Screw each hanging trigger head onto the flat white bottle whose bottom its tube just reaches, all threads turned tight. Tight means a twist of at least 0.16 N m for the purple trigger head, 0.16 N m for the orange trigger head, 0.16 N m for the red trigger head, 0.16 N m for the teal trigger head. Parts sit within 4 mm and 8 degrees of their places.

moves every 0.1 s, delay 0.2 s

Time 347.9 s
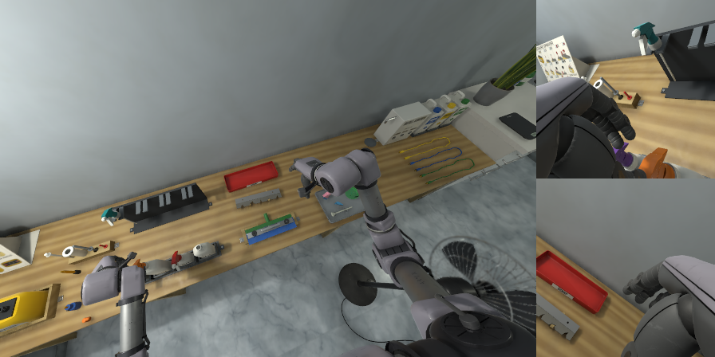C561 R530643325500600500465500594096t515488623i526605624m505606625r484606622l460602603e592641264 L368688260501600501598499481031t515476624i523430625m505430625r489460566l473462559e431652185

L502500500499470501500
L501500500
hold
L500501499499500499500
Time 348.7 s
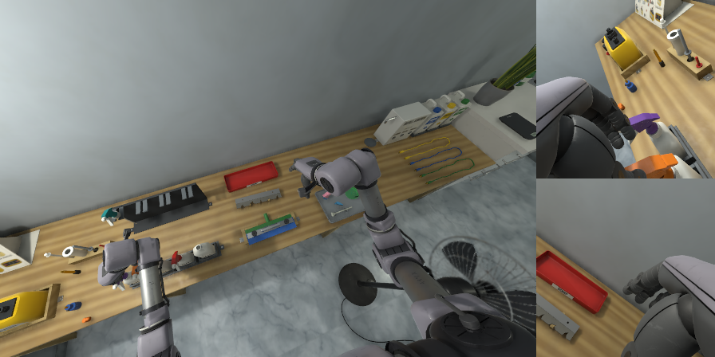C561 R530642325500600500465500594096t515488623i526605624m505606625r484606622l460602603e592641264 L369688259500600501593500536031t515476624i523430625m505430625r489460566l473462559e435652198

L501514500500496500500t500498500i500501500m500502500
L501527499499492500500t500496500i500504500m500504500
L502529499499493500500t500496500m500504500
L500520500t500496500i500504500m500505500
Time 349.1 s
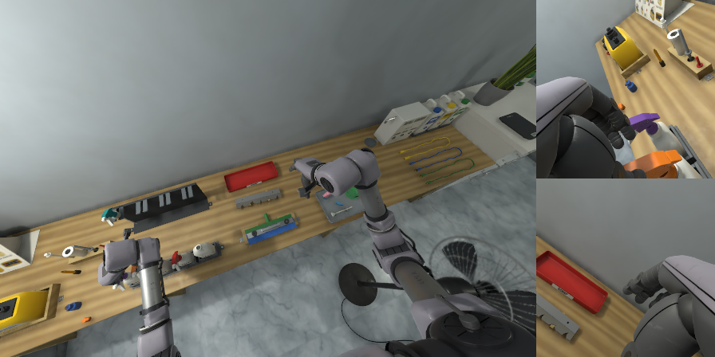C561 R530643325500600500465500594096t515488623i526605624m505606625r484606622l460602603e592641264 L369691259500600500592500539029t515475624i523430625m505431625r489460566l473462559e436652200

L500512500t500496500i500504500m500505500
L500506500i500504500
L500503500t500496500i500504500m500505500
L500502500t500496500i500504500m500505500
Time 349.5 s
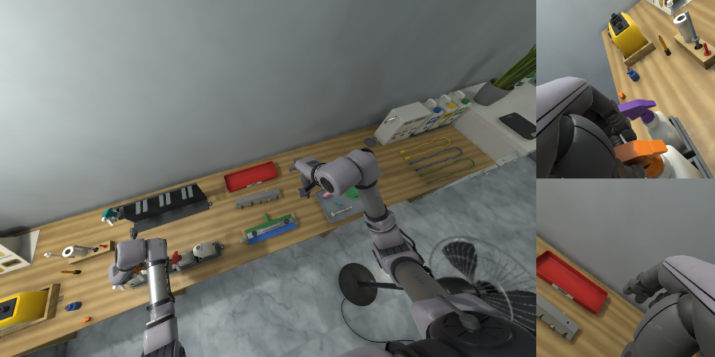C561 R530643325500600500465500594096t515488623i526605624m505606625r484606622l460602603e592641264 L369699259500600500590500543019t515470624i522436625m505437625r489460566l473462559e437652201

L500502500t500499500i500504500m500505500
L500502500500502500500t500501500i500504500m500499500
L500502500500512500500i500504500
L499502500500525500500
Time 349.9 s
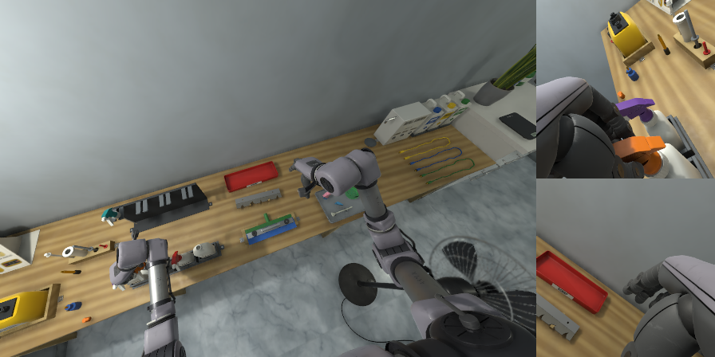C561 R530643325500600500465500594096t515488623i526605624m505606625r484606622l460602603e592641264 L369699259500600500590500543014t515470625i522440625m505441626r489460566l473462559e437652201

L498502500500542500500t501484496i500506498m500508497r500500499l500500499
L497501501500554500500t503469488i499512494m500516493r500500497l500500497
L498501501501560500500t505460480i499518491m500520490
L498500502501562500500t505462481i498519491m500516491r500500497
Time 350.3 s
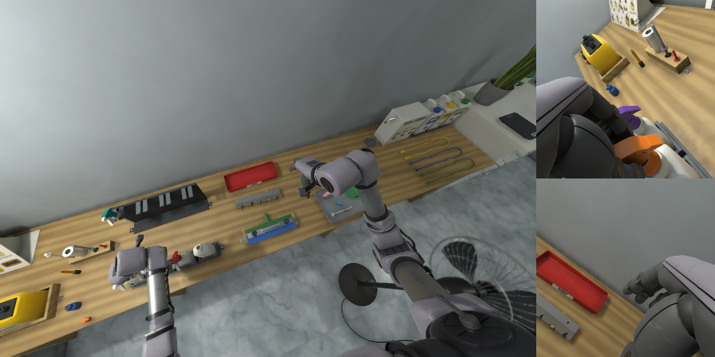C561 R530642325500600500465500594096t515488623i526605624m505606625r484606622l460602603e592641264 L369700259500600499600500501012t515469624i521441626m505442624r489460565l473462559e435653187

L499500503501563499500t505463482m500517492r500500497l500500498
L499500504501562499500i498520491m500517491l500500498
L500500503501559499500r500500497l500500498
L500500502501557499500r500499497l500499498
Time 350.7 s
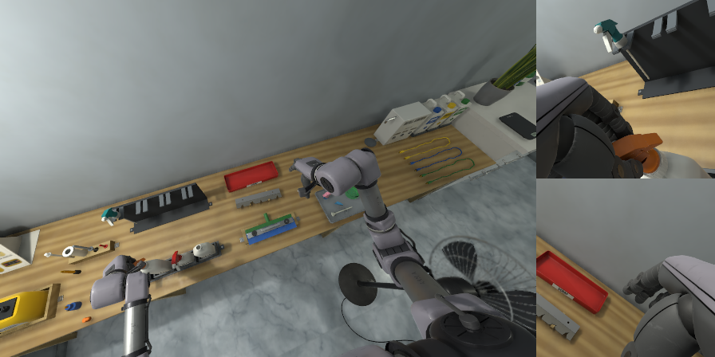C561 R530643325500600500465500594096t515488623i526605624m505606625r484606622l460602603e592641264 L368700261500600499566499425010t515467624i522441625m505443624r489460561l473462556e421646170

L501500503500555499500
L501500503500554499500r500499498l500499498
L502500503500556499500
L503500502500559499500r500499498l500499498
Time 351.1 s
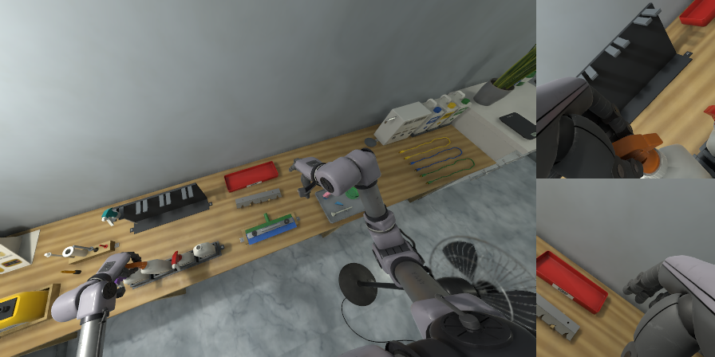C561 R530643325500600500465500594096t515488623i526605624m505606625r484606622l460602603e592641264 L368700262499600499493499400010t515467624i522441625m505443624r488459558l473461553e406637172

L504500502500558498500
L504500501500553498500
L504500500500539498500
L503499500499521499500
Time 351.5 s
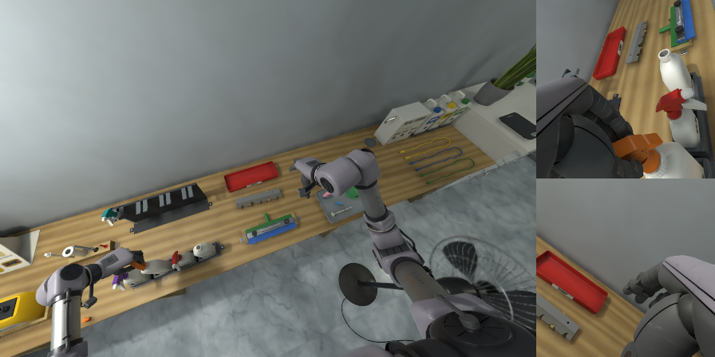C561 R530643325500600500465500594096t515488623i526605624m505606625r484606622l460602603e592641264 L369700262499600500424499435010t515467624i522441625m505443624r488458556l472460551e402634194

hold
L500500500499501500500
hold
hold
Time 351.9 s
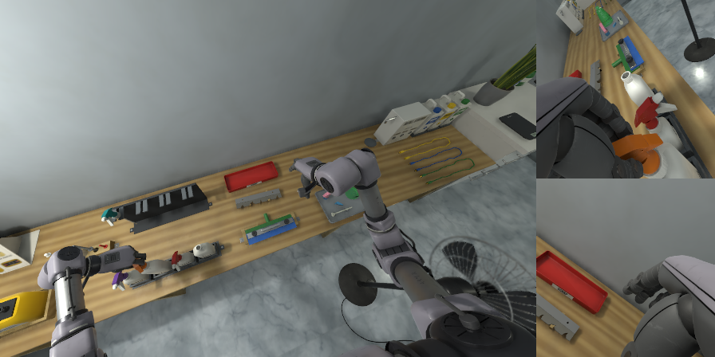C561 R530643325500600500465500594096t515488623i526605624m505606625r484606622l460602603e592641264 L370700262500600500410500457010t515467624i522441625m505443624r488458556l472460551e402633202

L501499499t502479492i499511496m500510495
Lt500498500i500501500m500501500
L500498499t500501500i500499500m500499500
L500496499
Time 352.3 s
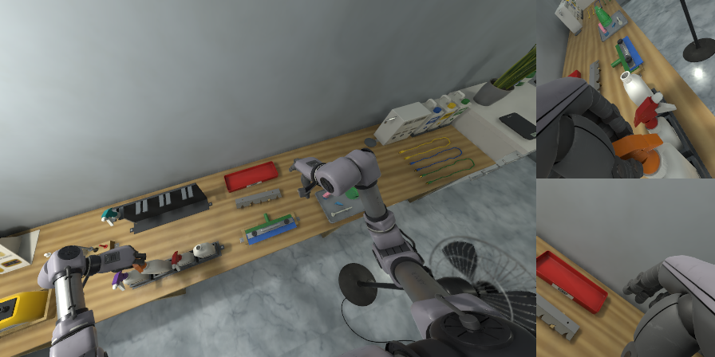C561 R530643325500600500465500594096t515488623i526605624m505606625r484606622l460602603e592641264 L370700262500600500410500457011t515468624i522441625m505443624r488458556l472460551e402633201

L500491498t500500499i500499499m500499499
L501486497500499500500i500499500
L501478496500493500500t500503500i500496500m500496500
L502474495500485500500t500507500i501492501m500490501r500501504l500501504
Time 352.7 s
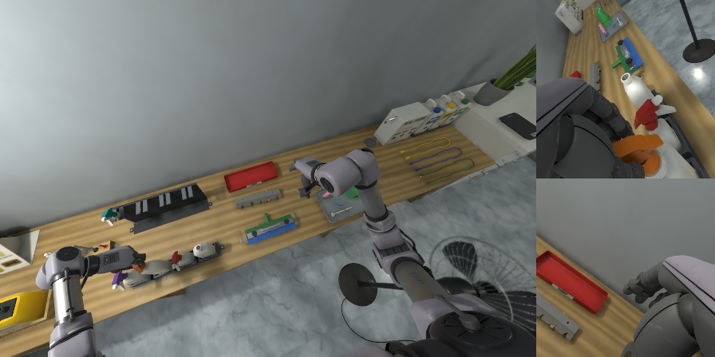C561 R530643325500600500465500594096t515488623i526605624m505606625r484606622l460602603e592641264 L370698262500600500410500457015t515470624i522439625m505441624r488458556l472460551e401633198

L503480496500473500500t500508500i501492500m500490501r500501505
L503489499500461500500t500504500r500501505l500501505
L502496501501451499500i500498500r500501506l500501504
L500499502501446500500r500501505l500501504
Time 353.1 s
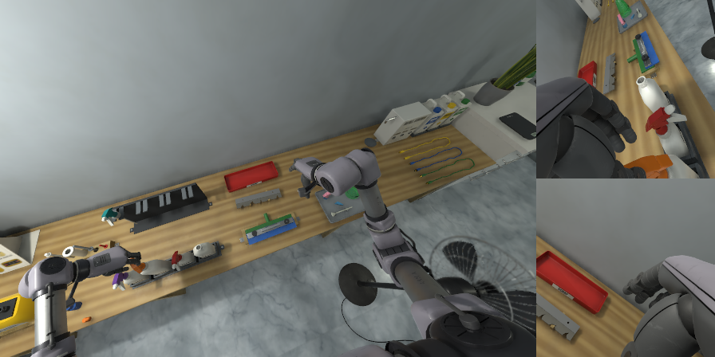C561 R530642325500600500465500594096t515488623i526605624m505606625r484606622l460602603e592641264 L371689260499600499425499434030t515477624i522431625m505432625r488459560l473461555e398631180

L500501503501443500500r500501504
L500501503501443500500
L499501503502443501500
L498500503501444501500
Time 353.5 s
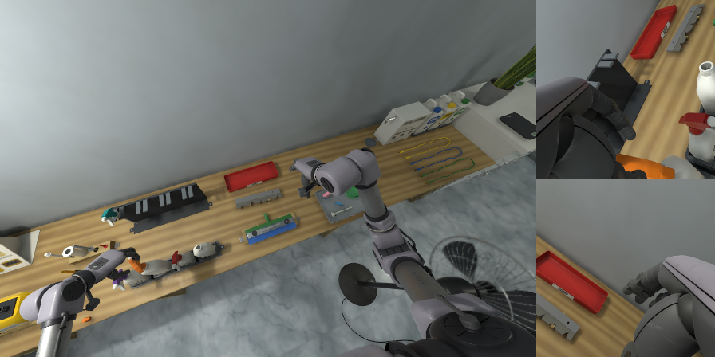C561 R530643325500600500465500594096t515488623i526605624m505606625r484606622l460602603e592641264 L371688261500600498490499400032t515477624i523430625m505430625r489460565l473462559e403632165

L497500503501442501500
L496500502500442501500
L497501501499442501500
L497501500499443501500
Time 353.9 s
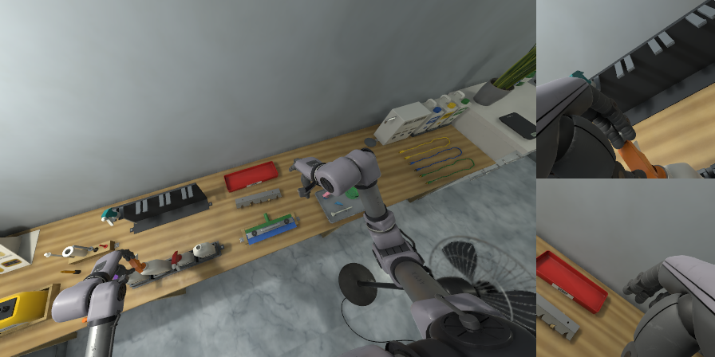C561 R530643325500600500465500594096t515488623i526605624m505606625r484606622l460602603e592641264 L370688262501600501565500424032t515477624i523430625m505430625r489460566l473462559e421646170

L497501500499442501500
L498501499498444501500
L498500499498449501500
L499500499498456501500
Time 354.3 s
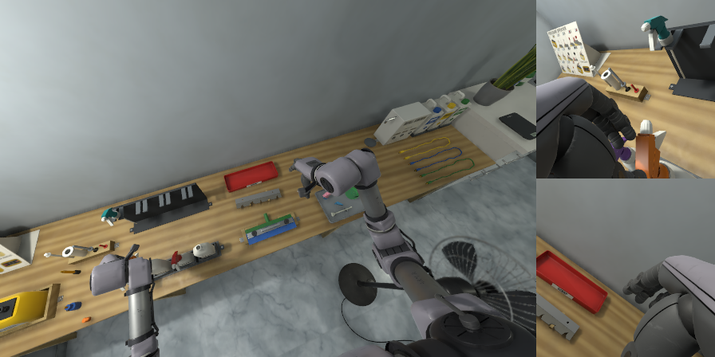C561 R530643325500600500465500594096t515488623i526605624m505606625r484606622l460602603e592641264 L369688262501600501600499493032t515477624i523430625m505430625r489460566l473462559e433652191

L500500500498473500500
hold
hold
hold
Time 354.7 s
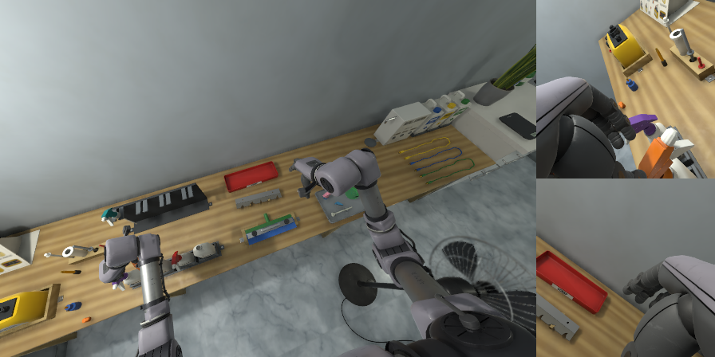C561 R530642325500600500465500594096t515488623i526605624m505606625r484606622l460602603e592641264 L368688262500600500590500543032t515477624i523430625m505430625r489460566l473462559e434651203

L500500500
hold
hold
L498513502500489501500t500498500i500503500m500503500
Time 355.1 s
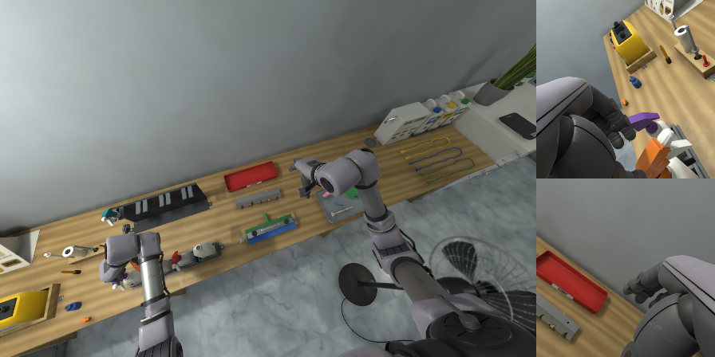C561 R530643325500600500465500594096t515488623i526605624m505606625r484606622l460602603e592641264 L368688261500600500590500543032t515477624i523430625m505430625r489460566l473462559e434651203

L496525503500479501500t500495500i499505500m500505500
L497527504501482500500i499505500m500505500
L499520501t500496500i499506500m500505500
L500512499500499500500t500496500i499506500m500505500
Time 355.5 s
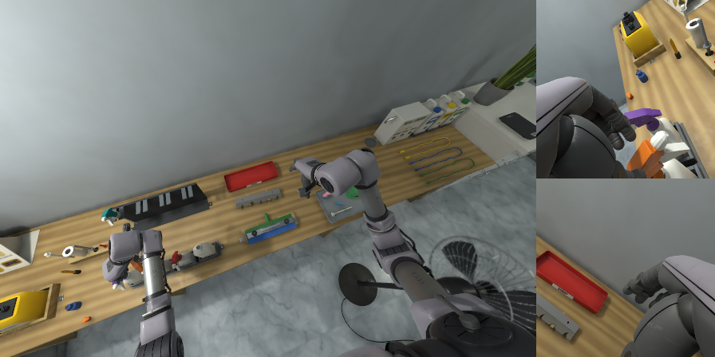C561 R530642325500600500465500594096t515488623i526605624m505606625r484606622l460602603e592641264 L367695262500600500581501558025t515474624i522433626m505434625r489460566l473462559e434649209

L500506500t500496500i499506500m500505500
L500502501t500496500i499506500m500505500
L500502500t500499500i499506500m500505500
Lt500501500i500501500m500506500
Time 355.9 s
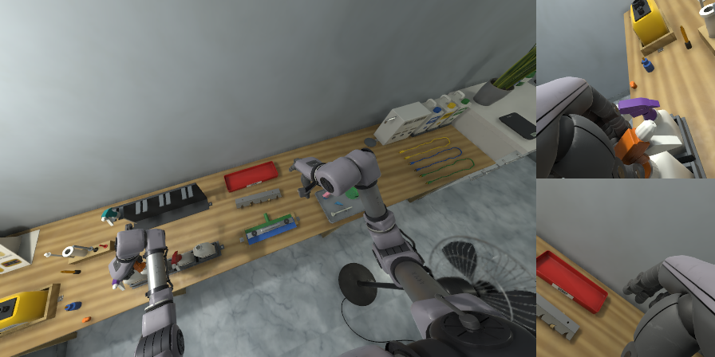C561 R530642325500600500465500594096t515488623i526605624m505606625r484606622l460602603e592641264 L367699262500600500580500560015t515470624i522440626m505439625r489460566l473462559e434649210

L500503500500502500500t501485496i499507497m500506497r500500499l500500499
L501503500500511500500t503470488i499513494m500510494r500500497l500500497
L501502500500524500500t505459480i498519491m500515490
L502502499500539500500t505462481r500500497
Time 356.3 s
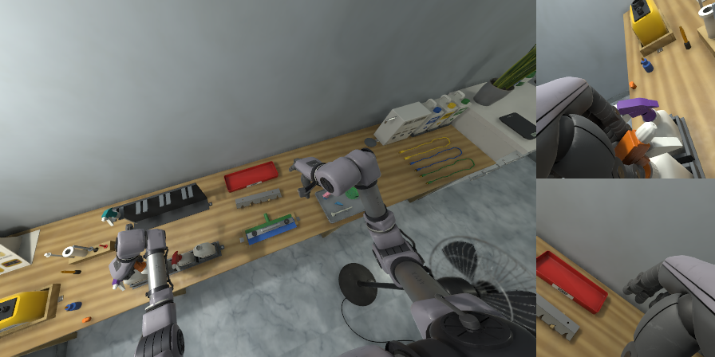C561 R530643325500600500465500594096t515488623i526605624m505606625r484606622l460602603e592641264 L367700263499600500581500558012t515470624i521443625m505443625r489460565l473462559e435650209

L502502500500550500500t505463482i498521491m500517491r500500497l500500498
L504502499500555500500l500500498
L504502499500557500500r500500497l500500498
L504502498500559500500r500499497l500499498
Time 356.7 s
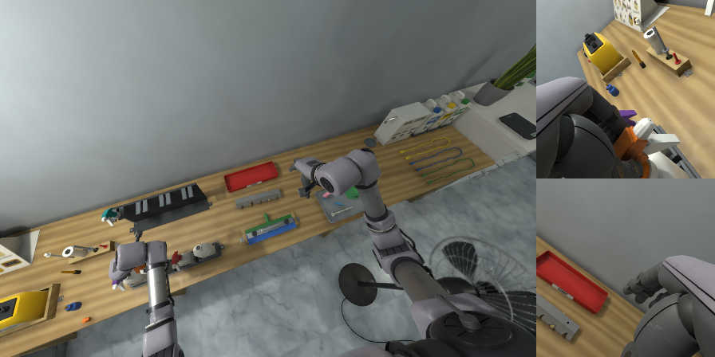C561 R530643325500600500465500594096t515488623i526605624m505606625r484606622l460602603e592641264 L368700263500600500600500506010t515468624i521442626m505443625r489460561l473462555e436653192

L504502497500559500500
L504502497500557500500r500499498l500499498
L503502497500558500500
L503502497500558499500r500499498l500499498
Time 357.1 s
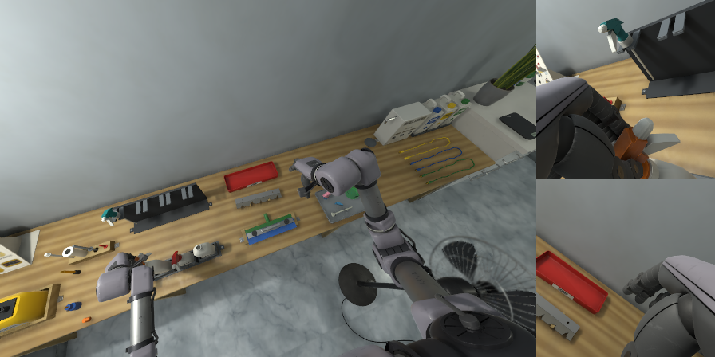C561 R530643325500600500465500594096t515488623i526605624m505606625r484606622l460602603e592641264 L369700263499600500573500431010t515467624i521442626m505443625r488459558l473461553e425648173

L502502496500558499500
L501502496500558499500
L501502496500558499500
L500502496500559499500
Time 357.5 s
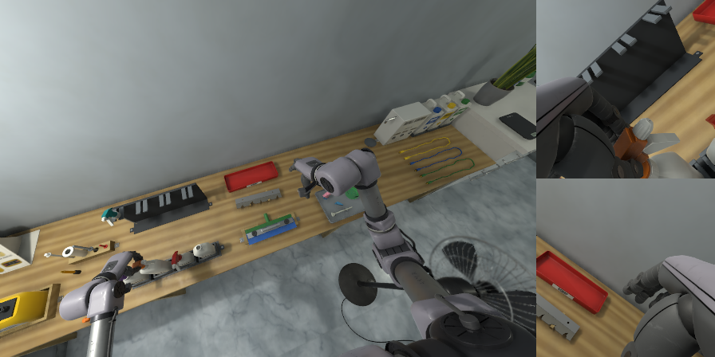C561 R530643325500600500465500594096t515488623i526605624m505606625r484606622l460602603e592641264 L371700262499600499502499400010t515468624i521442626m505443625r488458556l472460551e408638170

L500502497501558499500
L500502498500558499500
L501503498500558500500
L501503498499559500500
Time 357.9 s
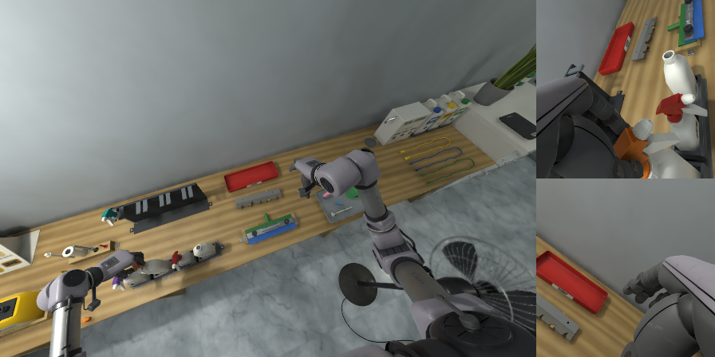C561 R530643325500600500465500594096t515488623i526605624m505606625r484606622l460602603e592641264 L370700260499600500429500430010t515468624i521442626m505443625r488458556l472460551e402635189

L501502498499557500500
L501501499499547500500t501463482i498523489m500514492r500499500l500499500
L501501499499534500500i498524489m500512493
L501501499499518500500
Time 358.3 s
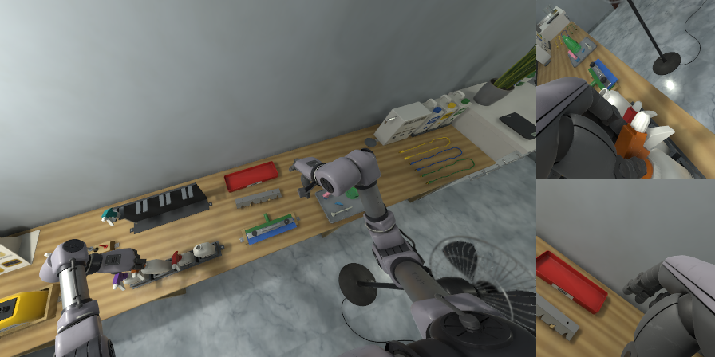C561 R530643325500600500465500594096t515488623i526605624m505606625r484606622l460602603e592641264 L370700260500600501400500500009t521467624i522441626m505446624r488458556l472460551e405630216

Lt496464482m500510494
hold
Lt494464482i498524490
Lt498473489i499518493m500507496
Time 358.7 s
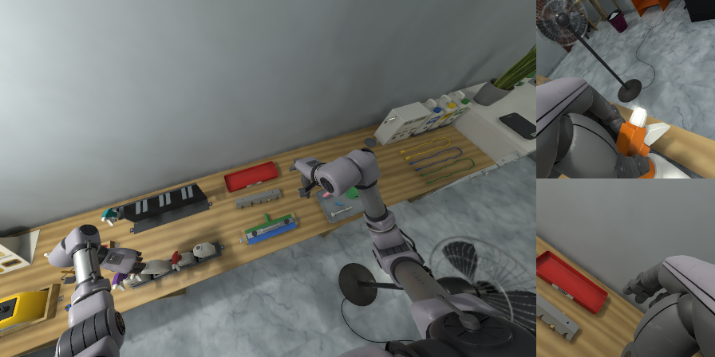C561 R530642325500600500465500594096t515488623i526605624m505606625r484606622l460602603e592641264 L370700260500600500402500521009t522467624i522440626m505447623r488457556l472459551e406629221

L501500500500498500500t497490497i500506498m500502499
L501500500500494500500t500501500i500500499m500499500
L500499500500491500500i500499500
L500498500500489500500t500501500i500499500
L500496500500485500500i500499500m500499499
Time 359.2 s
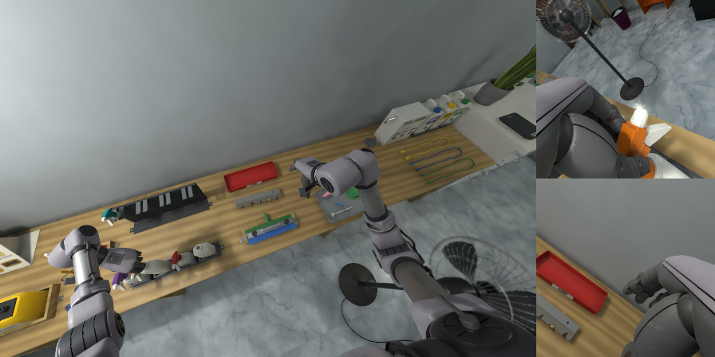C561 R530642325500600500465500594096t515488623i526605624m505606625r484606622l460602603e592641264 L371700260500600500401500515012t523469624i522439626m505445624r488457556l472459551e405630218

L499494499500481500500t500502500i500497500m500498500
L499484499501479500500t497506500i501494500m500490500r500501503l500501502
L499474502503480501500t494509500i501492500m500486501r500501505l501502505
L498464513512486503500t494510500i501491499m500485501r500501505l501503506
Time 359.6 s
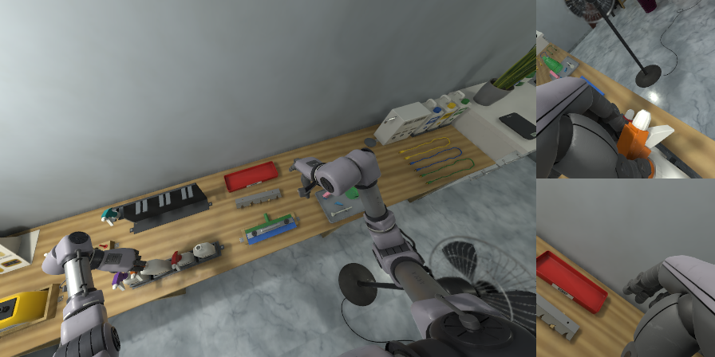C561 R530642325500600500465500594096t515488623i526605624m505606625r484606622l460602603e592641264 L370698260500600500400500492016t523470624i522436626m505443624r488457556l472459551e403632208

L497461528523491506500t496510500i501491499m500487501r500501505l500502506
L496466543531494508500t498508500i501492499m500491500r500501505
L496474552535494509500t499504500m500494500r500501504
L495481554533494509500t499502500r500501503l500500501
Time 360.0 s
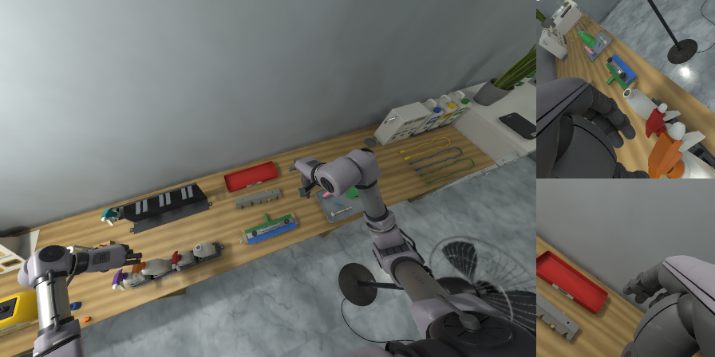C561 R529642325500600500465500594096t515488623i526605624m505606625r484606622l460602603e592641264 L369684268492598520404498473041t516482624i523426625m505426625r489459562l473463558e398631192

L494486545528495508500
L496492527517497506500t499500500
L498498510507499503500
hold
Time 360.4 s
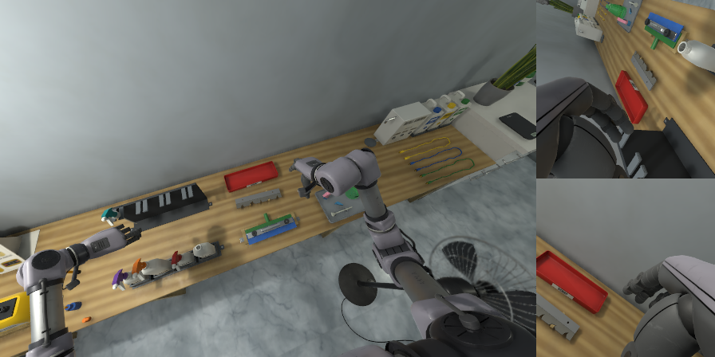C561 R530642325500600500465500594096t515488623i526605624m505606625r484606622l460602603e592641264 L367676289480580556406500466048t515485624i523422625m505422625r489460566l473462559e399632190

hold
hold
L500500500 B505507500
B512519500
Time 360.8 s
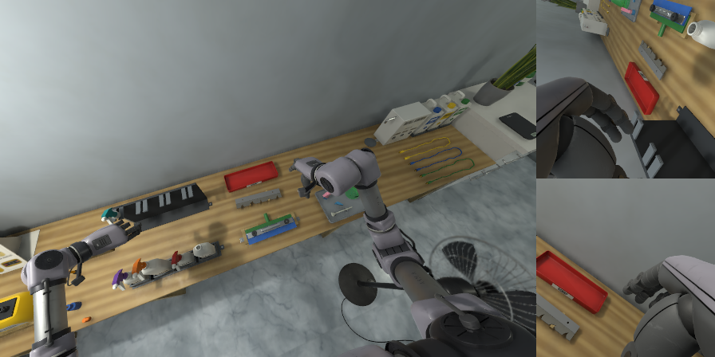C561 R530643325500600500465500594096t515488623i526605624m505606625r484606622l460602603e592641264 L367676290478578558406500465048t515485624i523422625m505422625r489460566l473462559e399632190

B520534500
B526545501
B530551501
B530551501
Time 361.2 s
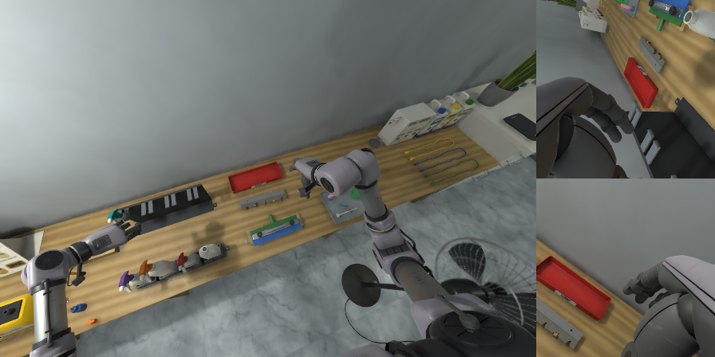C562 R519640327500600500466500594096t515488623i526605624m505606625r484606622l460602603e581639265 L356674292479578558406500466048t515485624i523422625m505422625r489460566l473462559e388630192

B528547500
B523538500
B516526500
B507512500
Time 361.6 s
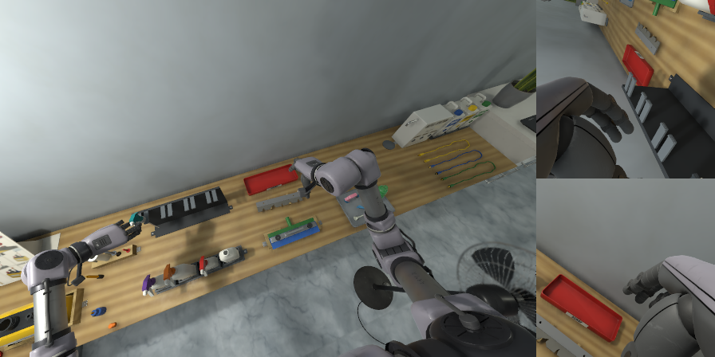C561 R523641325500600500465500594096t515488623i526605624m505606625r484606622l460602603e586640263 L360674289478578558406499465048t515485624i523422625m505422625r489460566l473462559e393631190

hold
hold
hold
hold
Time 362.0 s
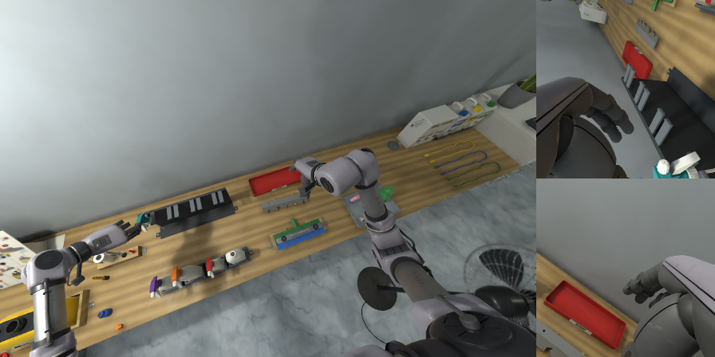C561 R532641326500600500465500594096t515488623i526605624m505606625r484606622l460602603e594640265 L369675290478578558406500465048t515485624i523422625m505422625r489460566l473462559e401631190

hold
hold
L496512510t500497500i500503500m500503500
L492525521t500495500i500505500m500504500
L491534529t500495500m500505500
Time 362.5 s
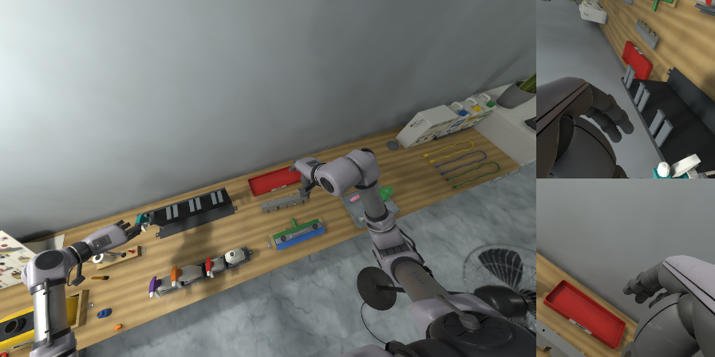C561 R531643320500600500466500594096t515488623i526605624m505606625r484606622l460602603e593642259 L368676285478578558406500466048t515485624i523422625m505422625r489460566l473462559e400633187

L491535529500501500500t500495500i500504500m500504500
L492531524t500496500i500504500m500504500
L494525520t500496500i500504500m500504500
L495517512t500496500i500504500m500504500
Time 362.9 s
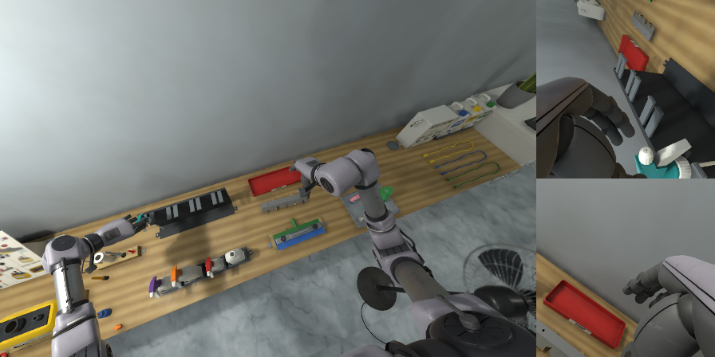C561 R531643320500600500466500594096t515488623i526605624m505606625r484606622l460602603e593642259 L364690296480578559406501467037t515479624i523427625m505427625r489460566l473462559e404631209

L498510507t500496500i500504500m500504500
L499505503t500496500i500504500m500504500
L499503501t500496500i500504500m500504500
Lt500495500i500504500m500504500
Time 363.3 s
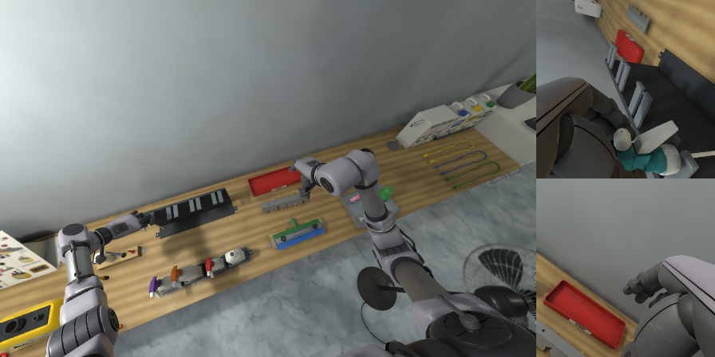C561 R531643320500600500466500594096t515488623i526605624m505606625r484606622l460602603e593642259 L363696301479578559406500467028t515475624i522432625m505432625r489460566l473462559e405625219

Lt500495500i500504500m500504500
Lt500495500i500504500m500504500
Lt500495500i500504500m500504500
L500500500t500495500i500504500m500504500
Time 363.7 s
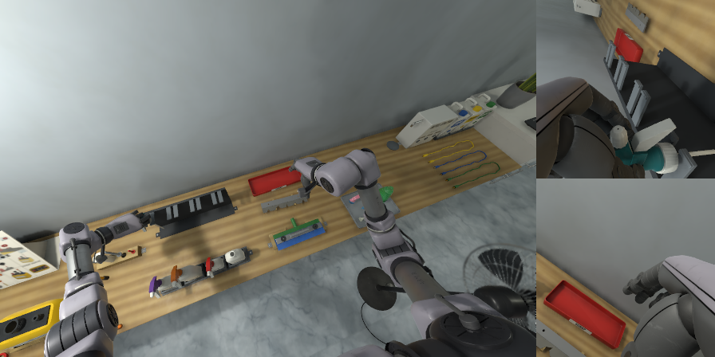C561 R531643320500600500466500594096t515488623i526605624m505606625r484606622l460602603e593642259 L362697301479578559406500467017t515469625i522437625m505437625r489460566l473462559e404624220

Lt500499499i500499500m500501500
Lt501485495i500506498m500506497r500500499l500500499
Lt503471488i499513495m500512494r500500497l500500497
L501500500t505463481i498519492m500517491
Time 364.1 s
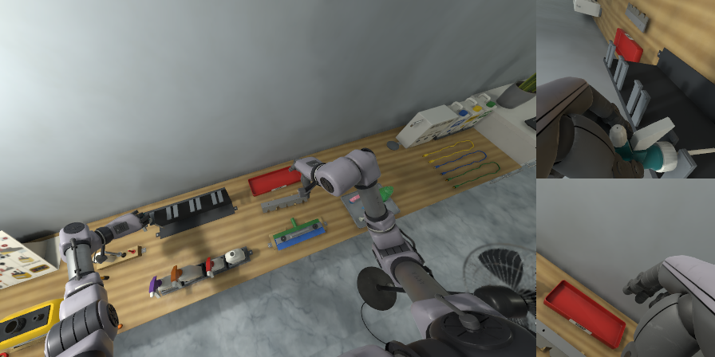C561 R531643320500600500466500594096t515488623i526605624m505606625r484606622l460602603e593642259 L362697301479578559406500467014t515468625i522438625m505439626r489460566l473462559e404625220

Lm500517491r500500497
Lt505465482i498520492m500518491r500500497l500500498
Ll500500498
L499497500r500500497l500500498
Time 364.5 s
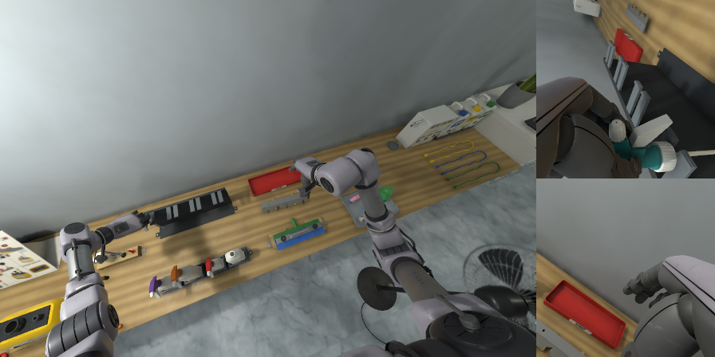C561 R531643320500600500466500594096t515488623i526605624m505606625r484606622l460602603e593642259 L363697301479578558406500467010t515464624i522439625m505439625r489460563l473462556e405625220

L500493499r500499497l500499498
L502491492
L507493479r500499497l500499498
L513494464
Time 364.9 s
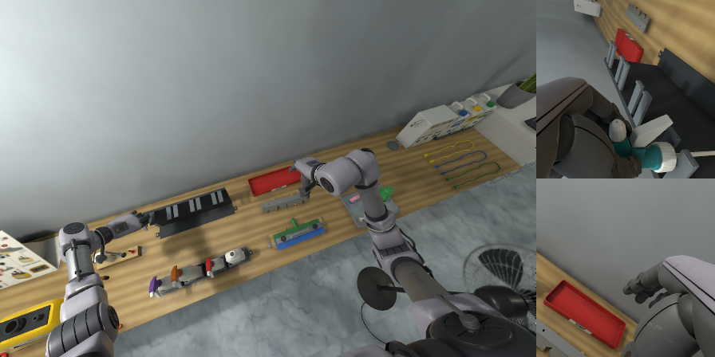C561 R531643320500600500466500594096t515488623i526605624m505606625r484606622l460602603e593642259 L362695301479578559406500466010t515464624i522439625m505439625r488459559l473462554e405628216

L517494452
L519493450r500499499l500499499
L517494455
L512495469
